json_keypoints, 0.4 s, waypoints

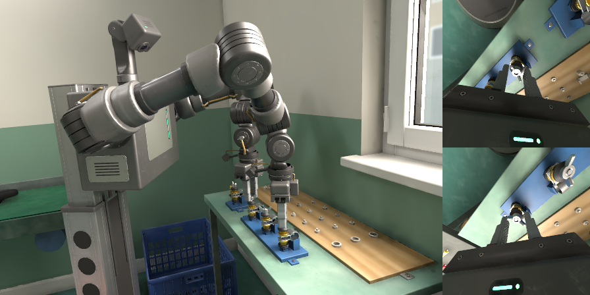R 498 -100 91, 1 0 -100, 10 100 0, 33. L 398 96 91, 0 0 -100, 51 86 0, 31. Base. Camera 481 -899 455, -17 97 -19, 98 16 -7
{"right": {"points": [497.6, -100.4, 211.2, 495.6, -126.4, 91.1, 500.8, -73.8, 91.2]}, "left": {"points": [398.3, 96.1, 211.1, 411.2, 118.2, 91.1, 385.3, 74.3, 91.0]}, "base": [0.0, 0.0, 0.000]}

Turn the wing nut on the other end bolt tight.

{"right": {"points": [497.8, -100.3, 211.0, 497.3, -110.0, 91.0, 499.5, -90.1, 91.0]}, "left": {"points": [398.4, 96.1, 211.0, 403.5, 105.1, 91.0, 393.3, 87.7, 91.0]}}
